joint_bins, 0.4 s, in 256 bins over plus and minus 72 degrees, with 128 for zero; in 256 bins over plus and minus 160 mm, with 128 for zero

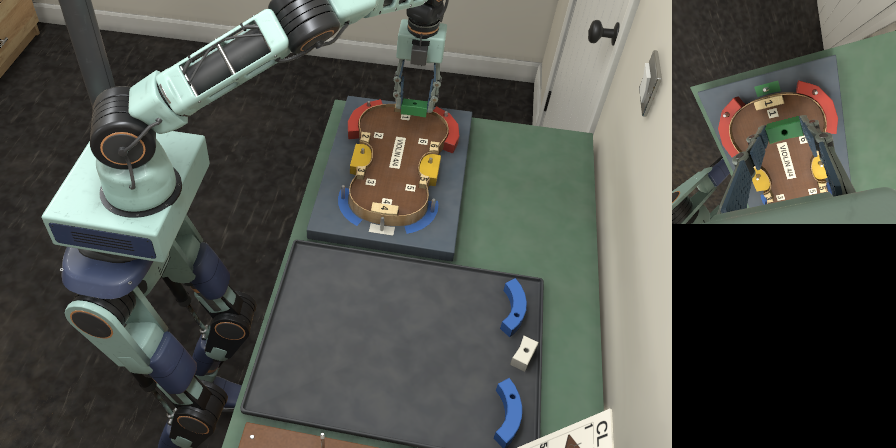R joints -21 58 45 65 -39 71 -28, 489 428 122, 0 0 -100, 100 2 0, 55. Torso joints 408. Base. Camera 578 -859 1150, -14 65 -75, 98 20 0

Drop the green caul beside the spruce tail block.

112 138 125 107 128 135 132 82 128 128 128 128
